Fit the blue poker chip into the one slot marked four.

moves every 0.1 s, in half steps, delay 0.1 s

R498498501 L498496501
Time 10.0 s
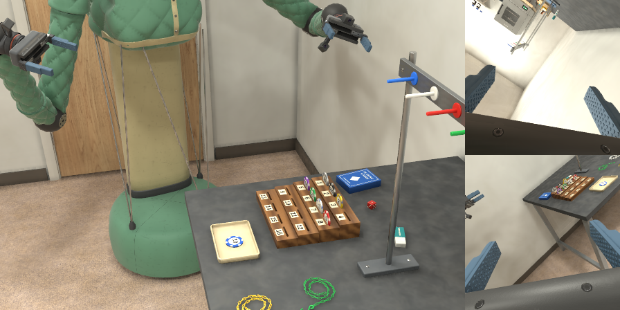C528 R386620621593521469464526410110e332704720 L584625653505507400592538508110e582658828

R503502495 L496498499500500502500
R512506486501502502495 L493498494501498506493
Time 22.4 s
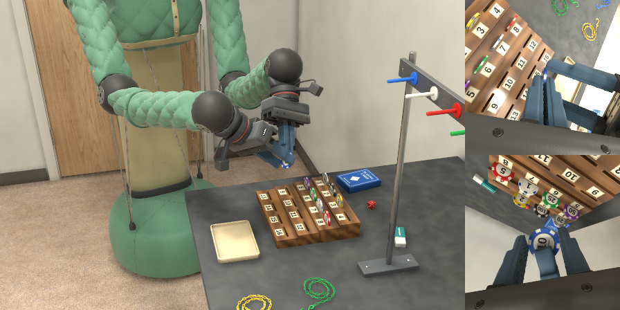C528 R527656534571568517439548563038e418646627 L528654536498575434421459455002e500668682

L501498502
hold
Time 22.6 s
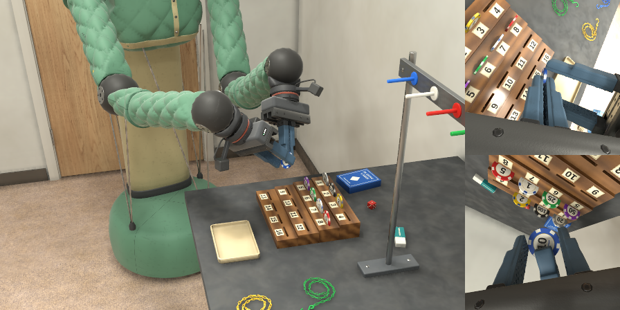C528 R527656534571568517439548563053e418646627 L528654536499575434421459455002e500668682

hold
hold
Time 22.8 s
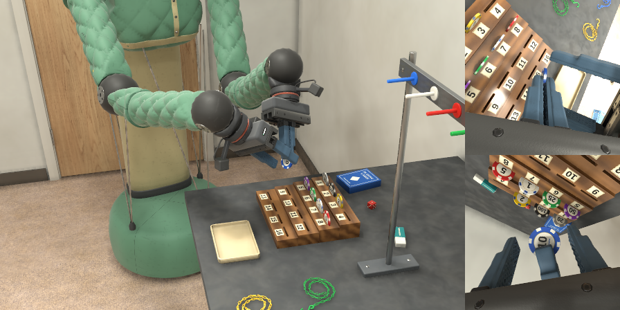C528 R527656534571568517439548563060e418646627 L528654536499575434421459455002e500668682

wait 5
R501498504
hold
hold
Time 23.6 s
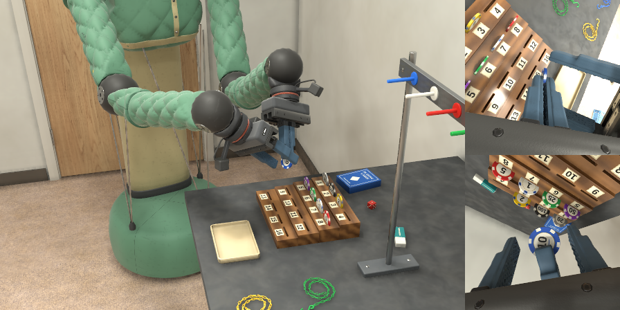C528 R527656534571568517439548563060e418646627 L528654536499575434421459455002e500668682

hold
R497494503
R495490503 L501496502
R490486500 L508498500500502498500
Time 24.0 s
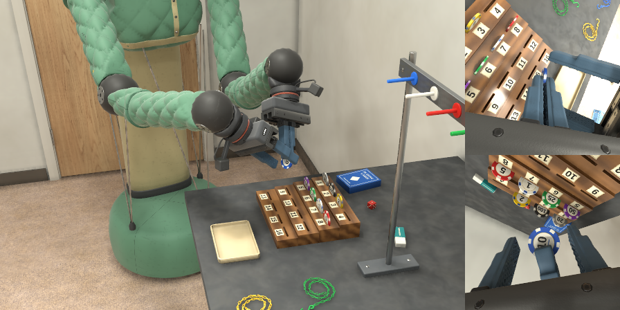C528 R527656534571568517439548563060e417646627 L528654536499575434421459455002e500668682

R484482498 L518504494503506495500
R478476497 L537510484509512488500
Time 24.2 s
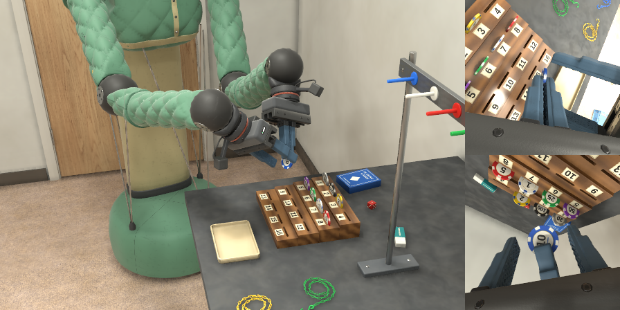C528 R526655534571568517439548563060e416646627 L529654535499575434420460456002e502667682

R472472495 L551516475513516482500
R466470494 L563520470515520481500
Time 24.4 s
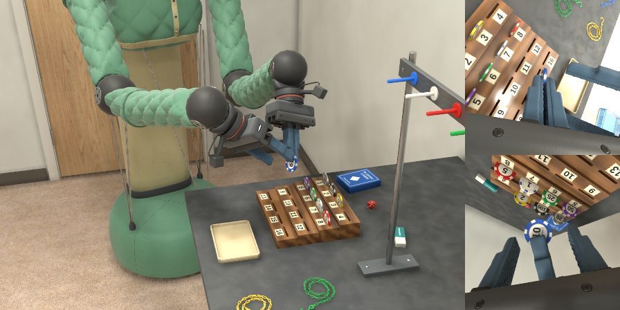C528 R523652533571568517439548563060e415646626 L533656533500578437416466458002e507663679

R460470494 L570524468516522477500
R458474494 L574522467516524475500
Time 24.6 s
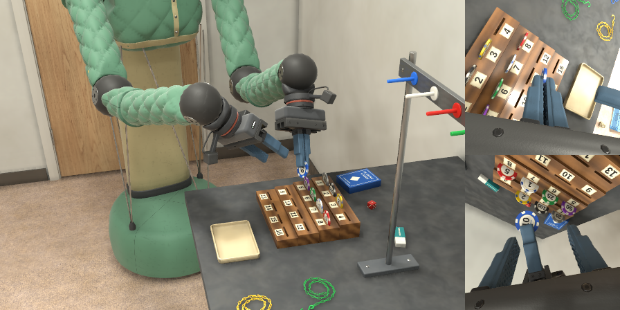C528 R521650532571568517439548563060e413646626 L538658530500580441412472462002e510661678

R462480495 L572520468516524477500
R470484497 L566518473515522479500
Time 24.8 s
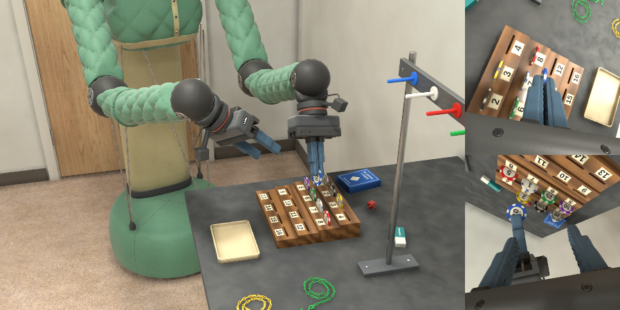C528 R515648531571568517439548563060e409647624 L548662525504584447406485470002e520650672

R476488498 L560516475513520481500
R482490500e506488493 L545512482510514484500
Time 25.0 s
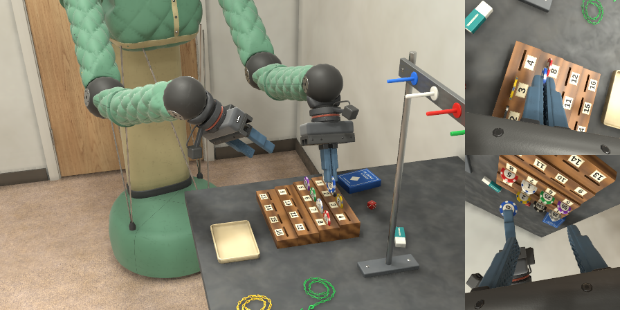C528 R512646531571568517439548563060e408647624 L554664522506587451403493477002e524644669

R489492502 L527506490506508491500
L511500498
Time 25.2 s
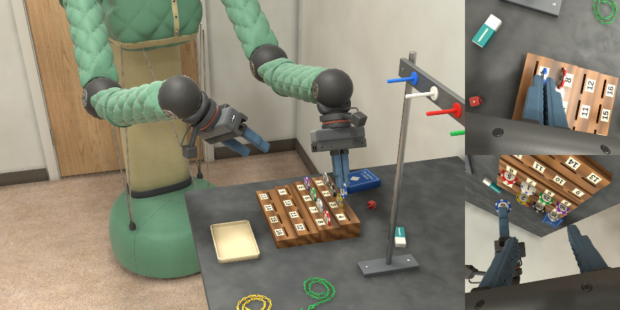C528 R511646530571568517439548563060e407647624 L558666520507588453402498481002e525641668

L504494501500502498500
hold
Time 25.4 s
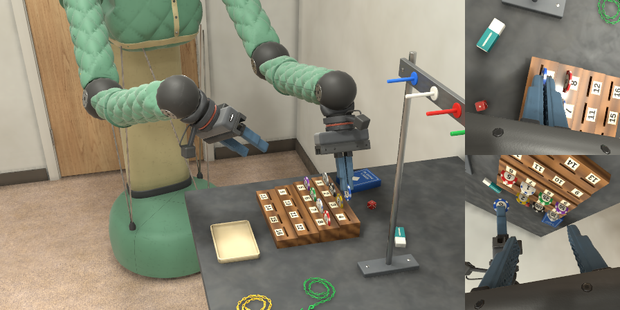C528 R510646530571568517439548563060e408647624 L560666519508588454402500482002e526639667

hold
L499504498
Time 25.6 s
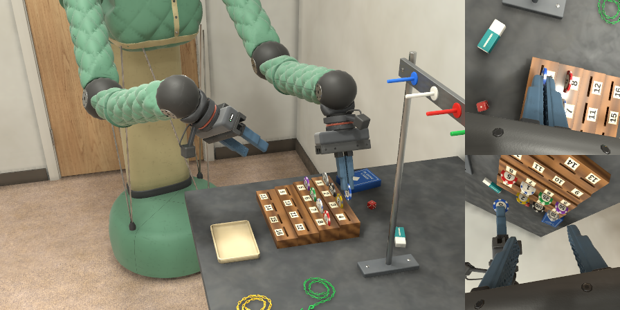C528 R510646530571568517439548563060e408647624 L560666519508588454402500483002e526639667

L500514492
L500524490
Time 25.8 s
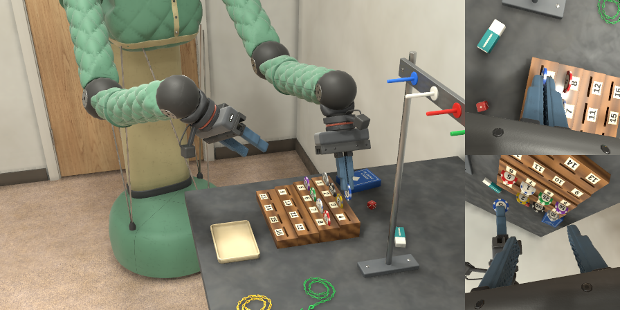C528 R510646530571568517439548563060e408647624 L560667518508589454402500483002e526638666

L501530494
L500528498
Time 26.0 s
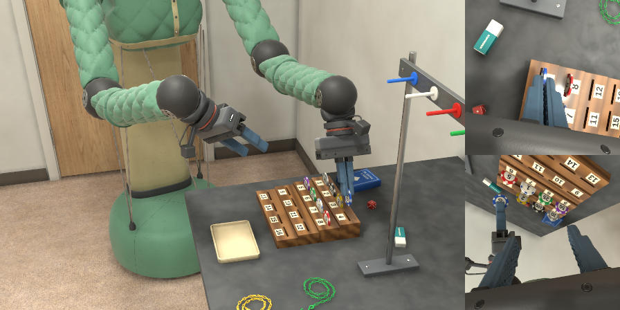C528 R510646530571568517439548563060e408647624 L560670517508589454402500483002e525637666

L500522502
L500512502
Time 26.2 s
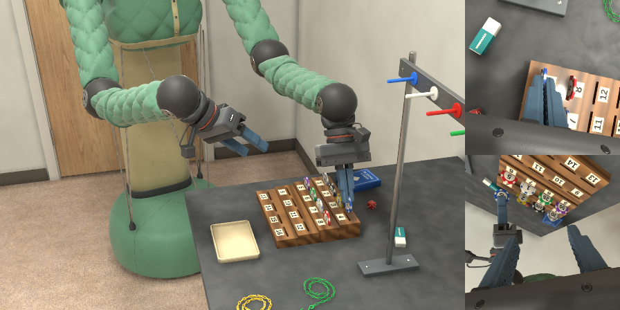C528 R510646530571568517439548563060e408647624 L560674517508589454402500483002e525637666

L499508504
L499504504
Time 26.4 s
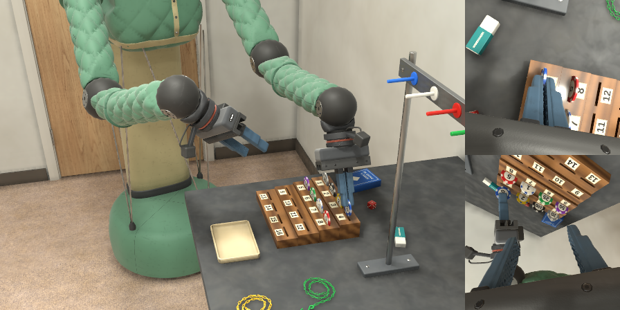C528 R510646530571568517439548563060e408647624 L560676517508589454402500483002e525637666

L499504504
L501502502
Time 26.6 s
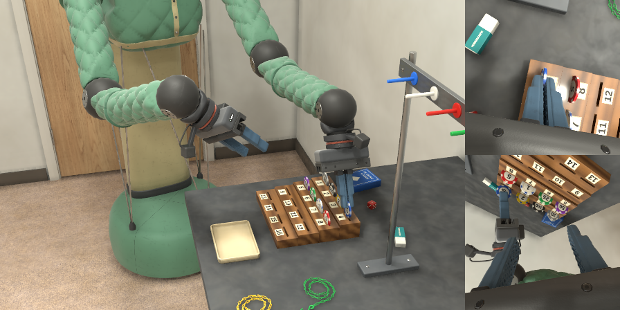C528 R510646530571568517439548563060e408647624 L560676517508589454402500483002e525638666

hold
hold
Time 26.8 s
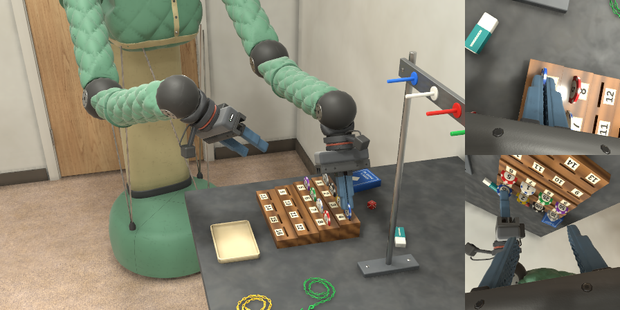C528 R510646530571568517439548563060e408647624 L560677516508589454402500483002e525637666

hold
hold
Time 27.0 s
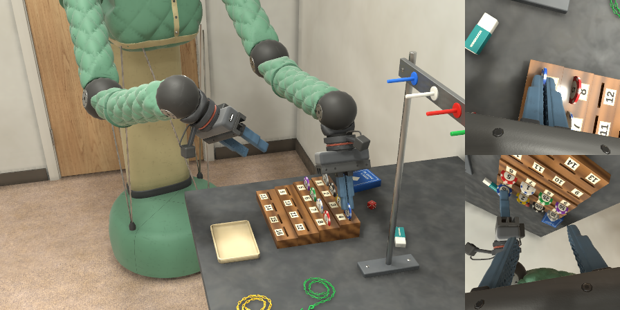C528 R510646530571568517439548563060e408647624 L560677516508589454402500483002e525637666

L499500504
L499506504
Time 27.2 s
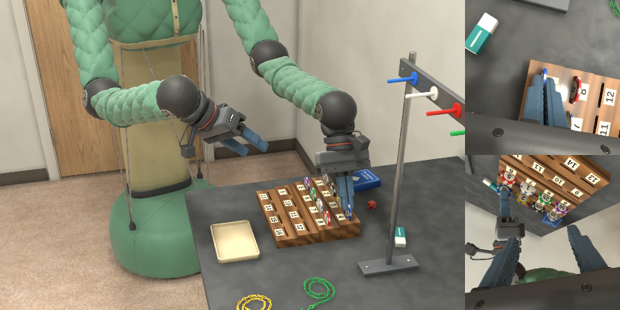C528 R510646530571568517439548563060e408647624 L560677516508588454402500483002e525637666

L499510504
L499508504
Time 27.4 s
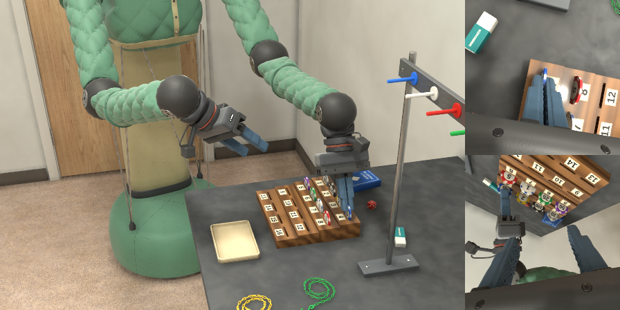C528 R510646530571568517439548563060e408647624 L560679516508589454402500483002e525638666

hold
L499500504
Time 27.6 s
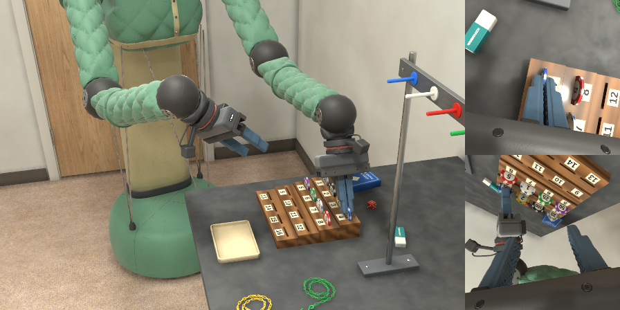C528 R510646530571568517439548563060e408647624 L560679516508588454402500483002e525638666

hold
hold
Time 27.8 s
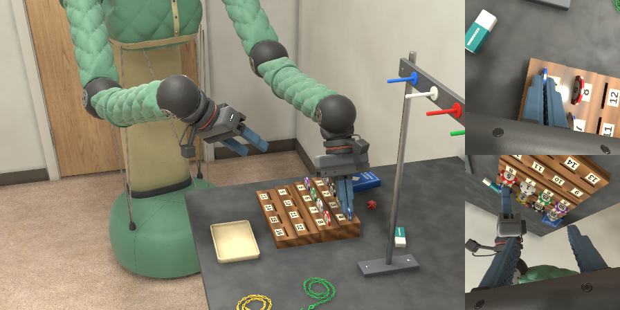C528 R510646530571568517439548563060e408647624 L560679517508588454402500483002e525638666

L501498504500500500513
hold
hold
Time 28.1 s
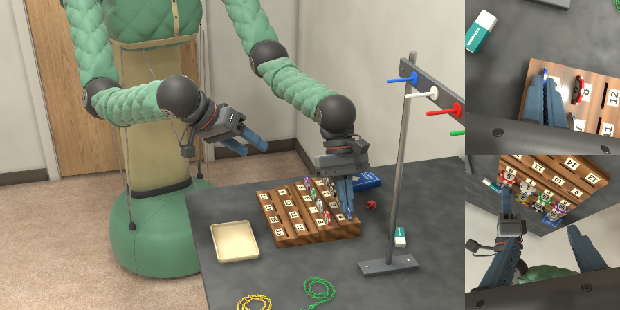C528 R510646530571568517439548563060e408647624 L560679517509588454402500483011e525638666

L499496504
hold
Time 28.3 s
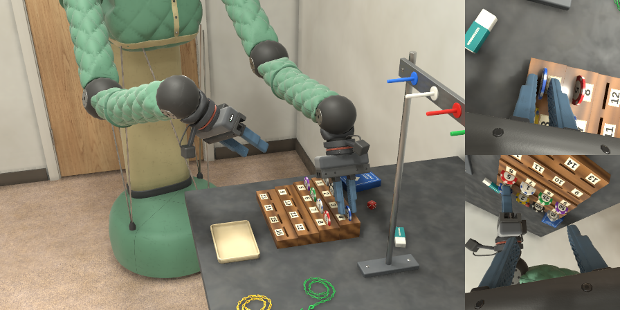C528 R510646530571568517439548563060e408647624 L560680517508588454402500483015e525638666

hold
hold
L498484508
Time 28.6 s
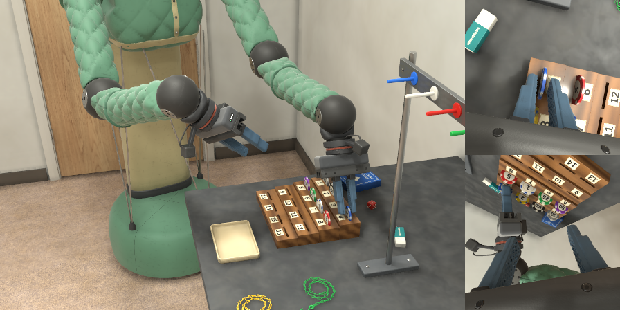C528 R510646530571568517439548563060e408647624 L560680517509588454402500483015e525638666

L497466514
L497442522
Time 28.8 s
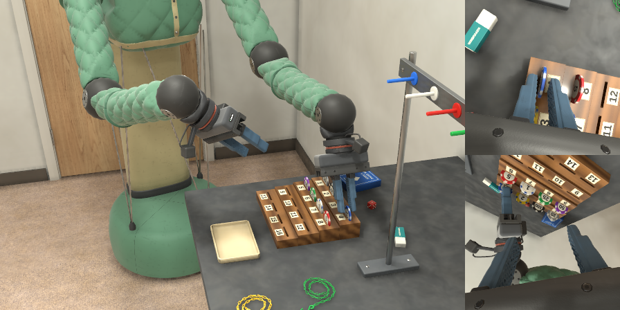C528 R510646530571568517439548563060e408647624 L560678517509588454402500483015e525638666

L495422528
L494410532
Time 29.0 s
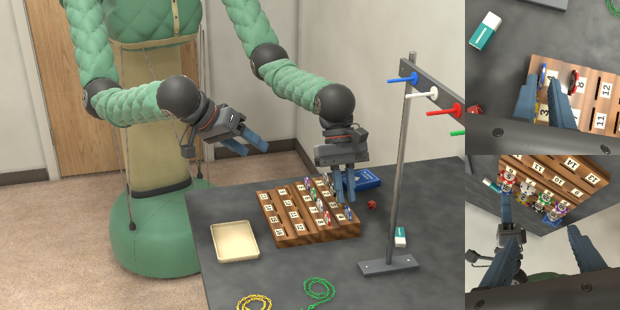C528 R510646530571568517439548563060e408647624 L559670520509588454402500483015e526642668

L494408532
L496428526
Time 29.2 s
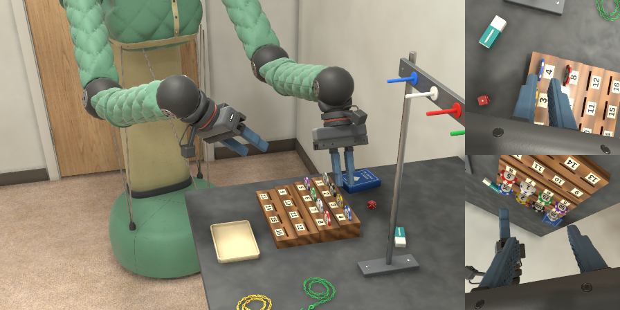C528 R510646530571568517439548563060e408647624 L559660523509588454402500483015e526643669

L498452516
L500476508
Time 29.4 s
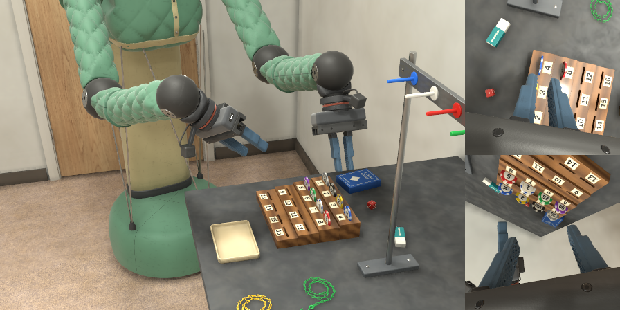C528 R510646530571568517439548563060e408647624 L558655525509588454402500483015e527643669

hold
L499498504
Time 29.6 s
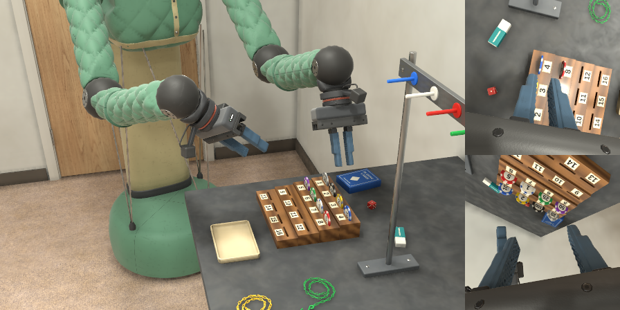C528 R510646530571568517439548563060e408647624 L558654525508588454402500483015e527642669

L499496504
hold
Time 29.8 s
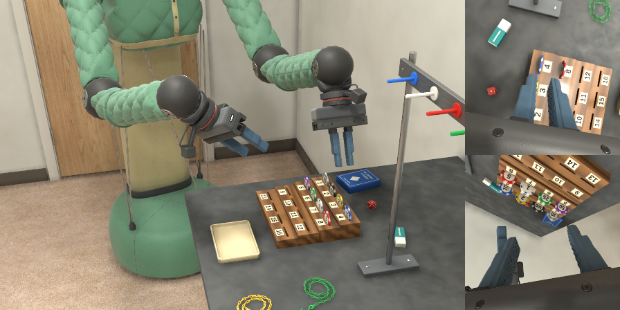C528 R511646530571568517439548563060e408647624 L558654525508588454402500483015e527643669

hold
hold
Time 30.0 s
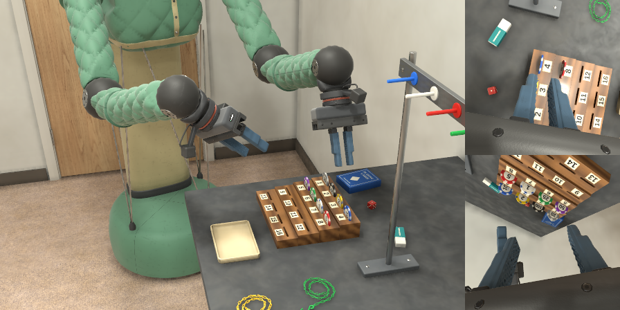C528 R510646530571568517439548563060e408647624 L558654525508588454402500483015e527643669

hold
hold
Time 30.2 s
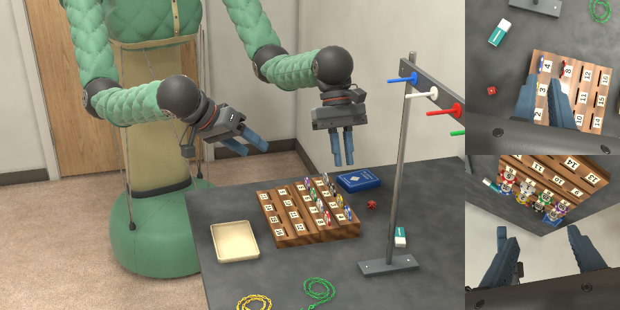C528 R510646530571568517439548563060e408647624 L558654525508588454402500483015e527643669

hold
hold
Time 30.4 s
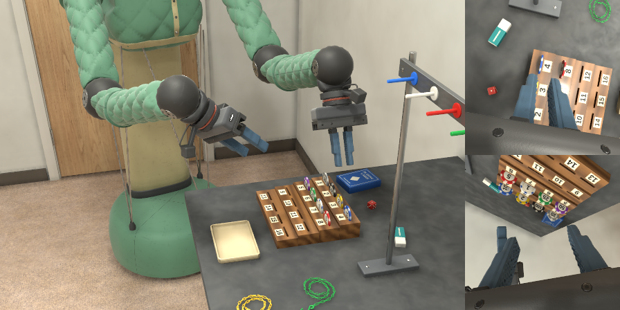C528 R510646530571568517439548563060e408647624 L558654525508588454402500483015e527643669

done
